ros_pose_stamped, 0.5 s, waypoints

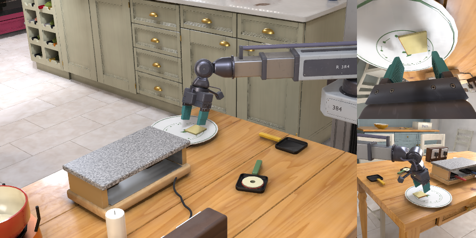R 506 -409 816, 33 0 -94, 1 100 0, 65. Base. Camera 1756 731 1568, -66 -64 -41, -68 73 -4
pose: {position: {x: 0.5062, y: -0.4089, z: 0.8163}, orientation: {x: 0.004, y: 0.985, z: 0.001, w: 0.170}}
gripper: {position: 0.0652}
base: {forward: 0.0000, left: 0.0000, turn_left: 0.000}

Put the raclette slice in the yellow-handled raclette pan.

pose: {position: {x: 0.5062, y: -0.4089, z: 0.7855}, orientation: {x: 0.004, y: 0.985, z: 0.001, w: 0.170}}
